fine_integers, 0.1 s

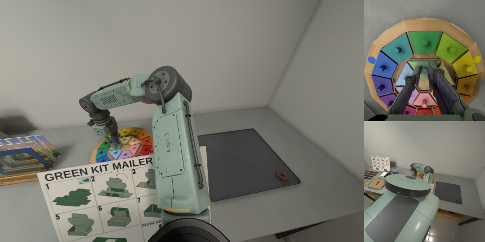R 631 410 842, 0 0 -100, 100 -7 0, 18. Base. Camera 240 11 1354, 76 10 -64, 12 -99 0
63082,40978,84239,22934,21450,83,1763,0,0,0

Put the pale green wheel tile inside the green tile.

63088,40928,84340,22933,21452,83,2042,-7,9,0
